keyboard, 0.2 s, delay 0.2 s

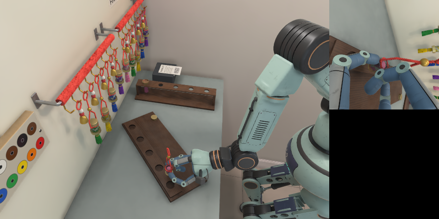R 17 699 437, -92 39 3, -21 -56 80, 27, tips 0 -18 137, -18 -11 95, -20 15 148. Base. Camera 1564, 0 69 72, 100 0 0

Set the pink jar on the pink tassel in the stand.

> a7 r5 w46 e5 x15
